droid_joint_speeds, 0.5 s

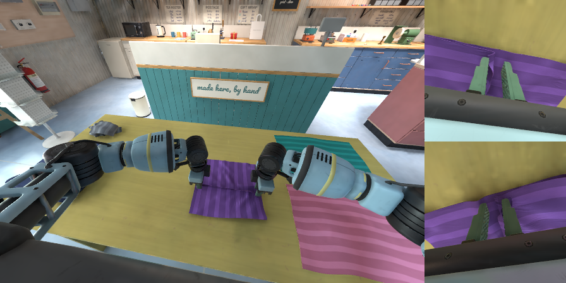R joints 90 30 -87 94 71 -84 -26, 487 -132 823, 0 0 -100, -100 -1 0, 22. L joints 93 28 -91 94 73 -82 -22, 484 112 823, 0 0 -100, 100 1 0, 22. Torso joints 448. Base. Head 9 43. Camera 171 12 1368, 72 11 -68, 15 -99 0

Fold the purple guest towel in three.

[0.01, -0.02, 0.01, -0.05, 0.01, 0.00, -0.04, 0.80, 0.01, -0.02, 0.01, -0.06, 0.01, 0.00, -0.04, 0.80, 0.000, 0.000, 0.000, 0.000, 0.00, 0.00]
